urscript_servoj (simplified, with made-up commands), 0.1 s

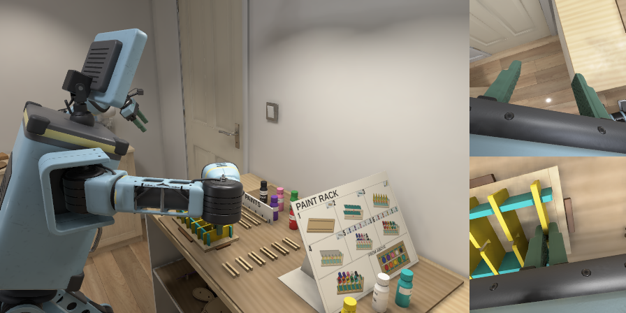R joints 112 44 -98 112 -96 80 -112, 458 -191 58, 0 1 -100, 1 -100 -1, 5. L joints 115 86 -53 130 -90 93 13, 414 396 339, 57 0 -82, -41 -86 -29, 70. Torso joints 423. Base. Camera -34 -1067 651, 52 80 -30, 84 -55 -1
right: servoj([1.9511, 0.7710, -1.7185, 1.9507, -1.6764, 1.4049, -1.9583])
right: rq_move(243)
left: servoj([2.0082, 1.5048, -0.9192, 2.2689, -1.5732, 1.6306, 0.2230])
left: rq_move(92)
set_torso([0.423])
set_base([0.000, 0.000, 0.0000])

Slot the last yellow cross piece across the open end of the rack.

right: servoj([1.9463, 0.7703, -1.7199, 1.9489, -1.6815, 1.4012, -1.9588])
right: rq_move(254)
left: servoj([2.0077, 1.5039, -0.9197, 2.2684, -1.5738, 1.6308, 0.2230])
